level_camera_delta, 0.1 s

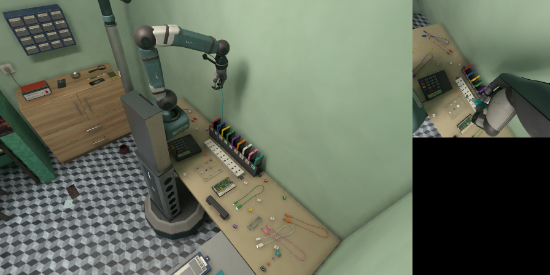R 61 697 1019, -34 82 -46, 53 57 63, 0, tips 17 34 106, 19 54 108, 7 45 63. Base. Camera 1249, 1 73 69, 100 -1 0

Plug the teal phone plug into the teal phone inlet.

R497502491498471503499t502515491i504483489m500500500 B500500500
